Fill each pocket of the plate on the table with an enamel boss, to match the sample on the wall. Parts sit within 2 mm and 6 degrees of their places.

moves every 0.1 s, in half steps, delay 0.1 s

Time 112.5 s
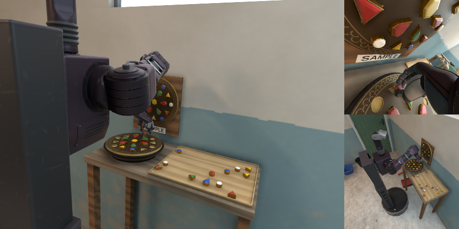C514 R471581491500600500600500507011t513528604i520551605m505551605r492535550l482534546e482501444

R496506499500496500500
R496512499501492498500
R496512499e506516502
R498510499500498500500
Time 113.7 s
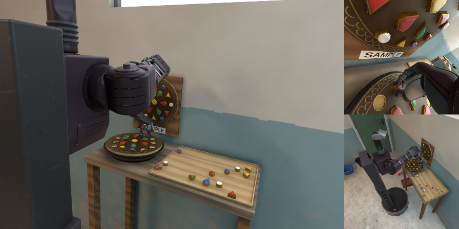C514 R471584491500600500599500511011t512527604i520551605m505551605r492535550l482534546e483504444

Rt500501500i500499500
R498500499500498500500t500499500i500501500m500501500
R499496497t500496500i500503500m500503500
R504482495t500495500i500505500m500505500
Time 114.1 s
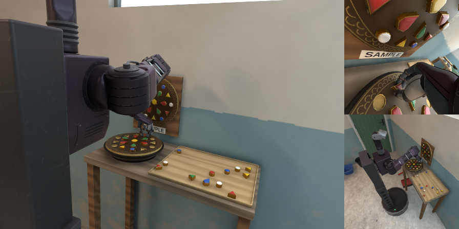C514 R471584491500600500599500512013t513526605i520552605m505552605r492535550l482534546e483503444

R514468492t500490500i500511500m500511500r500500502l500500501
R542472480500498500500t500493500i500508500m500508500r500499503l500499502
R573482466500494500500
R602492454500490500500r500499502l500499502
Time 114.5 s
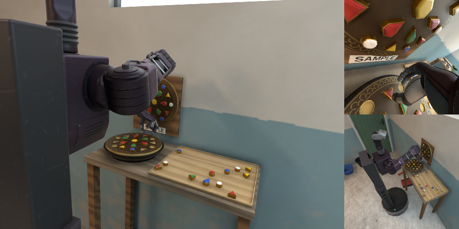C514 R477579488500600500599500513031t512518605i520561606m505561605r492534552l482533547e488499443

R615496446500488500500r500500502
R619500443500486500500l500500501
R621500442500486500500l501500501
R619502443498488499500r500500501
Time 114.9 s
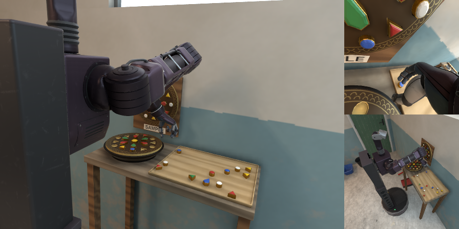C514 R504579476499600501597501523032t512517605i520561605m505562605r492534555l482533549e514491430

R621504444499488497500l500500501e600502421
R618504445501488498500e603520407
R619506443500488500500e609540386
R621508444500488500500e597550379
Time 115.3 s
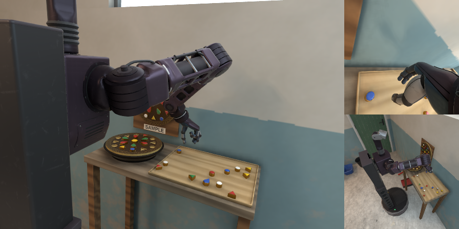C514 R529580465499600500595501532032t512517605i520561605m505562605r492534555l482532550e535495411

R620510446500488500500e579556374
R620510446501486498500e564562370
R621510444501486498500e547566374
R621510444501488498500e530556385
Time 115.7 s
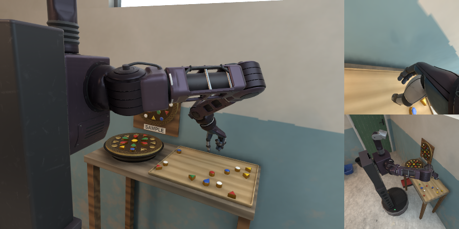C514 R551582455499600500592501540032t512517605i520561605m505562605r492534555l482532550e547504391

R618514445501488498500e517542406
R605516451501490498500
R590516458501490498500
R565516470
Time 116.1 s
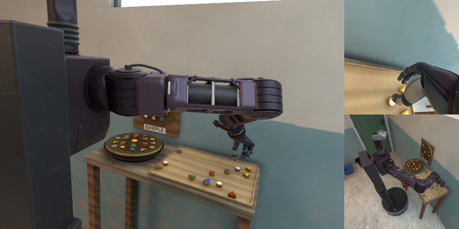C514 R577586443500600500588500548032t512517605i520561605m505562605r492534555l482532550e551513369

R542516480500496500500
R518514492
R505512498
R498506499
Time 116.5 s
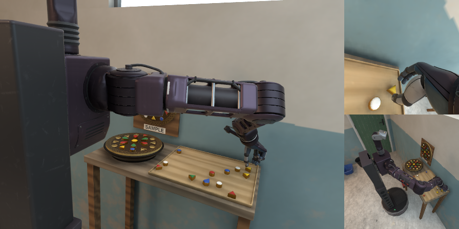C514 R583589440500600500587500550032t512517605i520561605m505562605r492534555l482532550e551514368

hold
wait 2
R497500501
R497498503
R497498503
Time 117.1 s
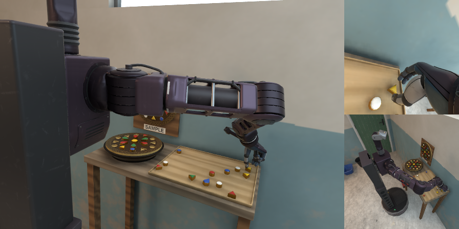C514 R583590440500600500587500550032t512517605i520561605m505562605r492534555l482532550e551515369

hold
hold
R496512499500496500500t500501500i500499500m500499500
R496522499t501506499i500497499m500498499r500500499
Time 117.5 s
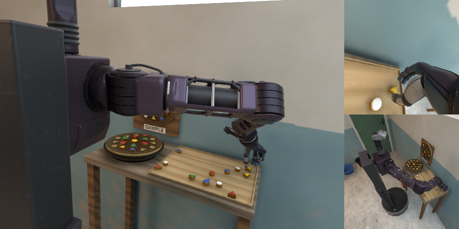C514 R583590440500600500587500550032t512517605i520561605m505562605r492534555l482532550e551515369

R498522499500496500500t500503500i500497500m500496500r499500500
R497514501t500504500i500498500m500498500
R498508499t500500501m500498500r500500501
R498502499t500504500i500498500r500501500
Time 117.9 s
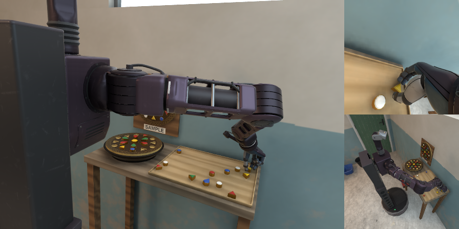C514 R583594440500600500585500552025t513521604i520559605m505559605r491533555l482532550e551516370

Rt500499500i500499500
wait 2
Rt500505500i500495500m500496500r500499500
Rt500505500
Rt500505500i500495500m500496500
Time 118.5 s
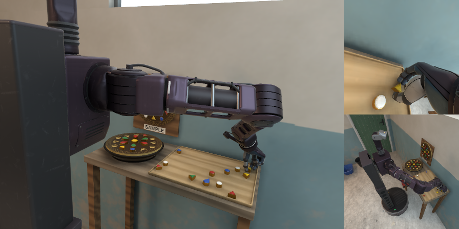C514 R583594440500600500585500552023t513522605i520557605m505557605r492534555l482532550e551516370

Rt500505500i500495500m500496500
Rm500496500
Rt500501500m500496501
Rt500505498m500500499
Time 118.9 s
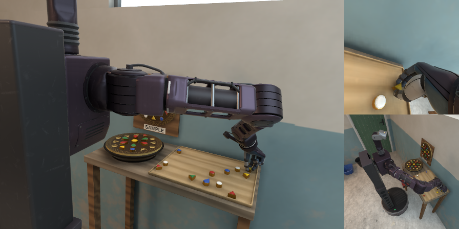C514 R583594440500600500585500552012t513527605i520551606m505552605r492533555l482532550e551516370

Rt500506498i499498499m500500499r500500498l501501498
R496488499t500508498i499496499m500498499
R494470500t501506499r500500497
R476460508500496500500m500496499l500500498
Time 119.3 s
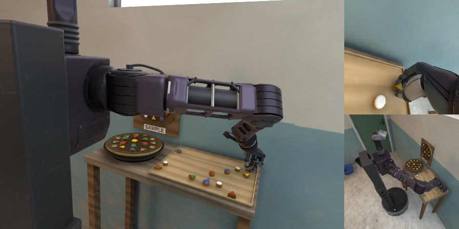C514 R583592440500600500585500552010t512528604i520551606m505552605r492533553l482533548e551515369

R443464519500492500500r500500498l500500498
R412470528500486500500
R390474534500482500500e501490513
R377476540500480500500e499488530
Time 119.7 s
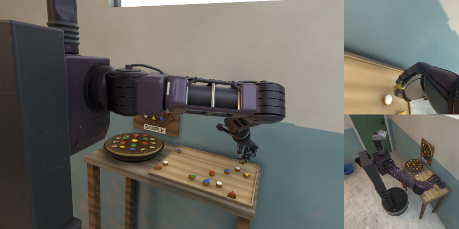C514 R573586444500600500582500557010t513528605i520550606m505551605r492533551l482533546e551514368

R375480539500480500500r500501499e497492542
R374482541500480500500e496492550
R375484539500480500500e493494562
R375484539499480502500e488494568
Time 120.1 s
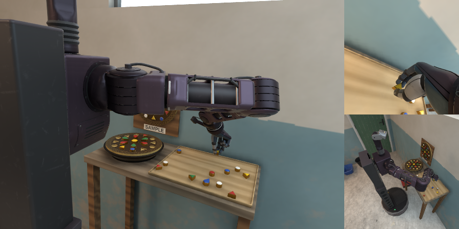C514 R544581453501600500572499569010t513528605i520550606m505551605r492534551l482533546e550512379

R373486540499478502500
R374488541500478500500
R374488541500480500500e467492590
R375490539500480500500e458484595
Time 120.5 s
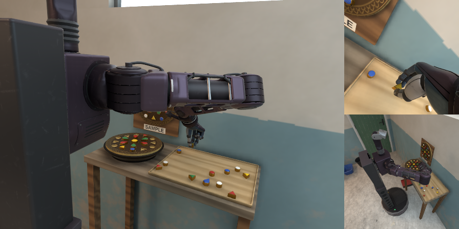C514 R522579461500600500562500578010t513528605i520550606m505551605r492534550l482533546e547512392

R375492539500480500500e446476599
R380496537499480502500e434468599
R393500533499482502500e435472584
R417502526500486500500e446488562
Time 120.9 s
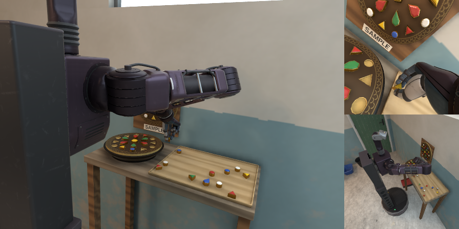C514 R496578469500600500551500586010t513528605i520550606m505551605r492534550l482533546e536507413

R440510515500490500500e462504541
R467512508
R486514503
R496510500
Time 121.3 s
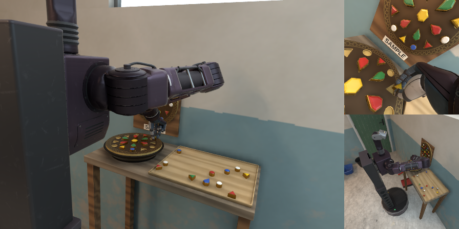C514 R483580473500600500544500590010t513528605i520550606m505551605r492534550l482533546e527507423

R496506499
hold
hold
hold
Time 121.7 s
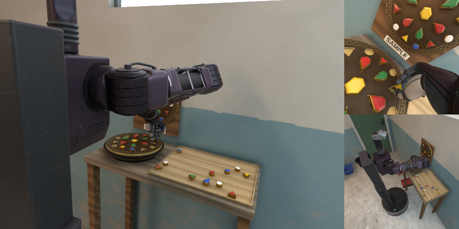C514 R483581473500600500544500590010t513528605i520550606m505551605r492534550l482533546e527508424

R498502499500496500500
R496506499500494500500
R494510498
R496510499
R498508499
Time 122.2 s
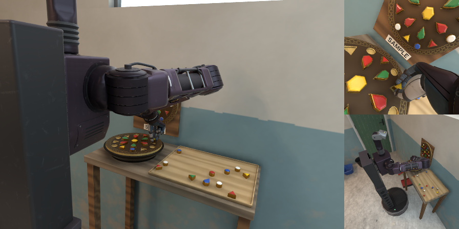C514 R482583473500600500542500591010t513528605i520550606m505551605r492534550l482533546e527509423

R498506499
hold
hold
hold
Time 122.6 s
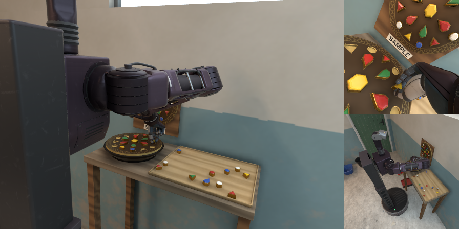C514 R482584473500600500542500591010t513528605i520550606m505551605r492534550l482533546e527510424

R498500499t500503499i500498499m500499499
R498500499500498500500t500499500i500499500m500499500
Rt500498500i500502500m500502500
R499496497t500496500i500505500m500505500
R500484494t500490500i500512500m500511500r500500501l500500501
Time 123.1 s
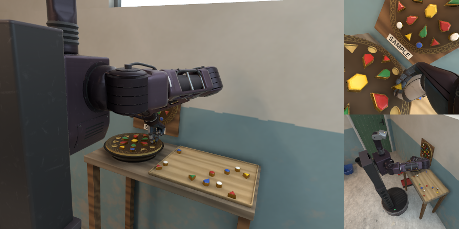C514 R482584473500600500541500591013t513526605i520551606m505552605r492534550l482533546e527510423

R507470488501502498500i500512500m500511500r500500502
R528472468i500507499m500505500r500500504l500499502e533476466
R550482444t500498499i500501499l501499502e550480442
R571492423i500499500e565488416
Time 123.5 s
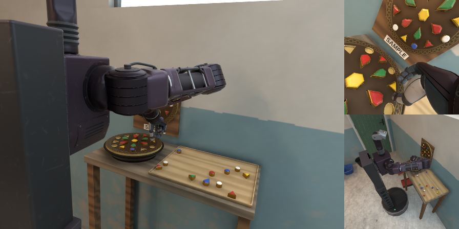C514 R487579469500600500542500591033t512517605i520562605m505562605r492534553l482533548e533506417

R581496409r500500501l500500502e573498391
R585500404r500500501e569506372
R585504404e564518351
R584506406499498502500e551542325
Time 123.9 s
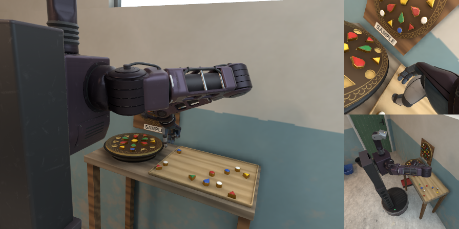C514 R501579453500600501542499591032t512517604i520562606m505562605r492534555l482532550e544506399

R584508406e532550313
R586508405e502540312
R586508405
R586510405
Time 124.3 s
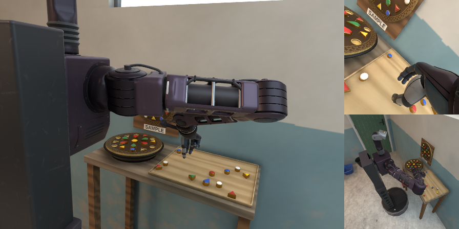C514 R522580431499600500541500591032t512517604i520562606m505562605r492534555l482533550e549515352

R586512407
R586514407499500497500
R585516409
R575518418
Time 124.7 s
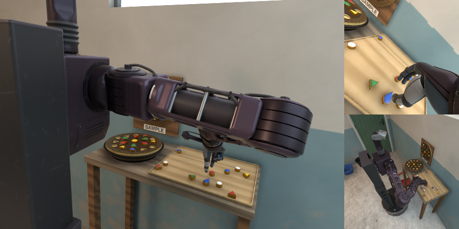C514 R537583413500600500541500591032t512517604i520562606m505562605r492534555l482533550e540518328

R565518433
R547518452
R531520469
R514518486
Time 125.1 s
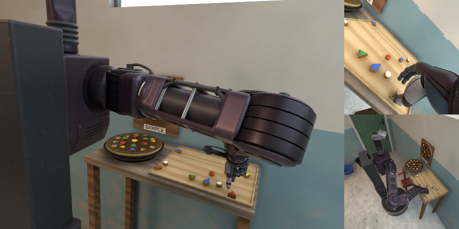C514 R552587398500600500541500591032t512517604i520562606m505562605r492534555l482533550e532514317

R503514497
R497506501500500500500
R497502503
hold
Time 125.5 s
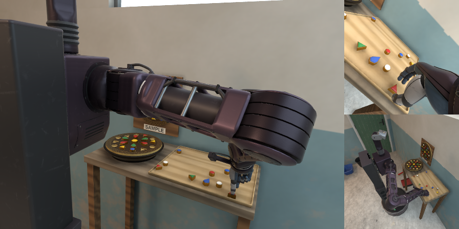C514 R553589396500600500541500591032t512517604i520562606m505562605r492534555l482533550e532514317

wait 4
R499500504
hold
hold
hold
R499510502t500504501i500494500m501495501
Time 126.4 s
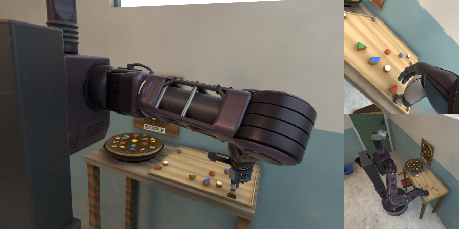C514 R553590397500600500541500591032t512517604i520562606m505562605r492534555l482533550e532514317

R499518502m501495501
R499518504t500504500m500495500
R499512502i500497499
R499504502500502500500t500502500i499500500
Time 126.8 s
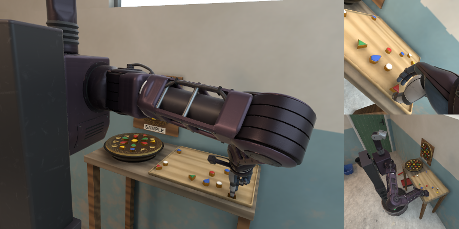C514 R553592397500600500541500591023t513521605i520556606m506557606r492534555l482533550e533515318

R500500504i500501500
R498502506i500501500
R499506504
hold
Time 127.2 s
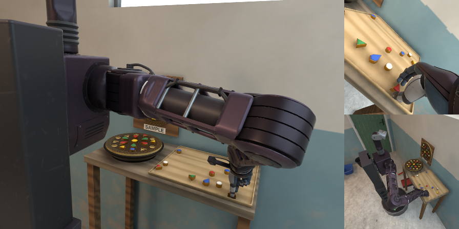C514 R553593397500600501541500591021t513522605i520556605m505556605r492534555l482533550e533516319

R499504502
hold
hold
hold
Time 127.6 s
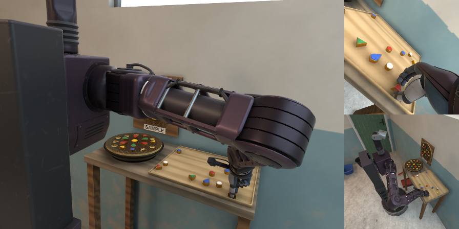C514 R554594397500600500541500591020t513523605i520556605m505556605r492534555l482533550e534516319

R497500501t500505500i500496500m500495500
hold
Rt500505500i500496500m500495500
Rt500501500i500499500m500499500
Rt500505498i499499499m500498498r500500499l500500499
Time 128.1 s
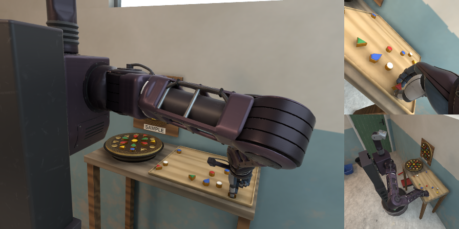C514 R553594397500600500541500591013t513527605i520553605m505552606r492534555l482533550e534516319

Rm500498499r500500497l501500498
R499490502t500507498i500497499m500497499
R497472503t500505499l501500498e494494493
R482462512498494499500r500500498e495492492
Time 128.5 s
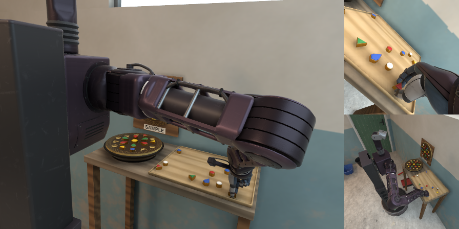C514 R554593397500600500541500591011t513528604i520553605m505551605r492534553l482533548e533515318

R456464530500484500500l500501498
R429470550500474500500
R413474565500468500500
R403478572500466500500
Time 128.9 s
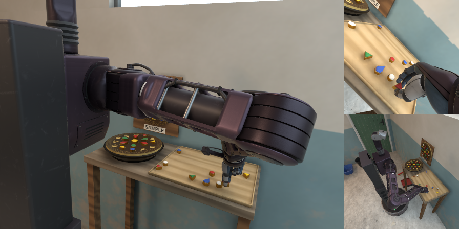C514 R543586404500600500529500596010t513528604i520552605m505551605r492534551l482533546e536515322

R400480570500464500500r500501499
R397482571500464500500
R399484572500464500500
R399486572500462500500
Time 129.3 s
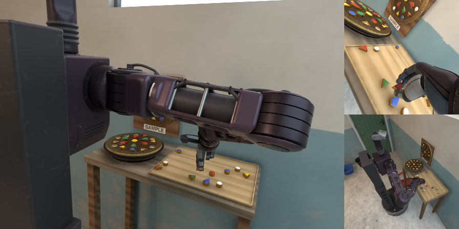C514 R526582417500600500507500600010t513528604i520552605m505551605r492535551l482534546e543515334

R400486570499462502500
R397488571499464502500e525498634
R397490571500464500500e513492643
R399490572500464500500e496490647
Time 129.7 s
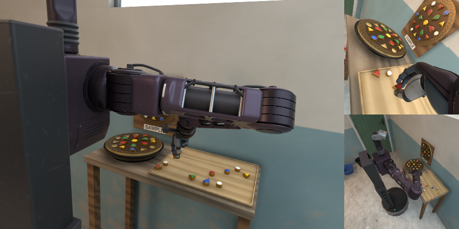C514 R502579434500600500478500597010t513528604i520552605m505551605r492535550l482534546e551515367

R397492571502462501500e485494638
R403496567502464501500e473492629
R413500558502470501500
R433504545500476500500
